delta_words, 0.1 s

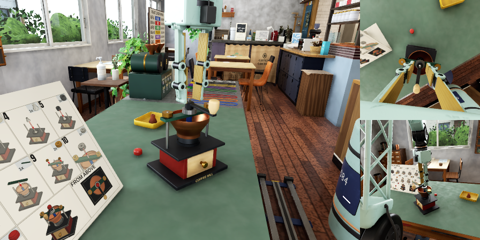R 30 149 638, 0 100 0, 78 0 62, 44. Camera 380, 1 34 94, 100 -2 0

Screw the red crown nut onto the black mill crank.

R left 10 up 13 away 5 ccw 7
